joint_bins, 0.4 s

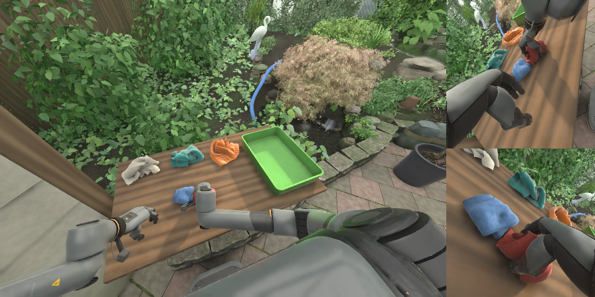R joints 15 25 -64 94 -12 -69 80, 470 -39 19, -2 0 -100, 99 -11 -2, 49, tips 17 21 123, 27 83 125, 6 90 125, -16 88 121. L joints 44 88 -97 134 9 -28 61, 374 191 125, -6 6 -100, -76 64 9, 44, tips 17 -16 123, 26 -77 125, 6 -77 125, -15 -77 121. Torso joints 771. Base. Camera 125 -26 745, 64 -23 -73, -33 -94 0

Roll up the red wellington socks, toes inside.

131 129 130 128 138 131 120 65 129 136 127 127 120 127 128 120 127 129 120 128 128 128 128 128 128 128 128 119 128 128 128 128 128 128 128 128 128 128 128 128 128 128 128 128
